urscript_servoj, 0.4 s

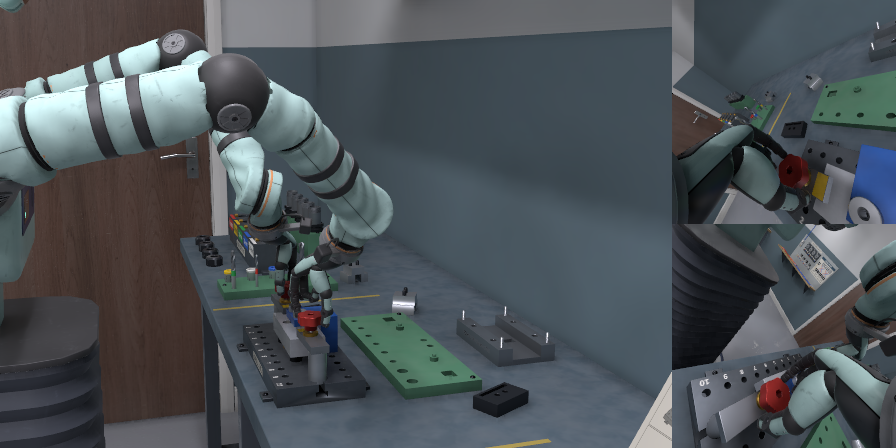R joints 107 37 -129 75 -21 64 52, 484 -88 117, 0 0 -100, -47 88 0, 31, tips 13 9 105, 13 69 106, 5 37 62. L joints 120 20 -128 93 121 -81 171, 482 90 118, 0 -1 -100, -47 -88 1, 31, tips 13 -9 105, 13 -69 106, 6 -36 62. Torso joints 309. Base. Camera 205 -1237 500, 26 94 -20, 96 -27 -1
servoj([1.8700, 0.6477, -2.2483, 1.3096, -0.3646, 1.1112, 0.9104]) # right
rq_move(156) # right
set_thumb([0.013, 0.009, 0.105]) # right
set_index([0.013, 0.069, 0.106]) # right
set_middle([0.005, 0.037, 0.062]) # right
servoj([2.0926, 0.3511, -2.2363, 1.6282, 2.1079, -1.4063, 2.9872]) # left
rq_move(158) # left
set_thumb([0.013, -0.009, 0.105]) # left
set_index([0.013, -0.069, 0.106]) # left
set_middle([0.006, -0.036, 0.062]) # left
set_torso([0.309])
set_base([0.000, 0.000, 0.0000])

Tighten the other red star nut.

servoj([1.8679, 0.6454, -2.2484, 1.3054, -0.3634, 1.1112, 0.9114]) # right
set_thumb([0.012, 0.009, 0.105]) # right
servoj([2.0894, 0.3491, -2.2360, 1.6217, 2.1073, -1.4068, 2.9825]) # left
set_base([0.000, 0.000, 0.0001])
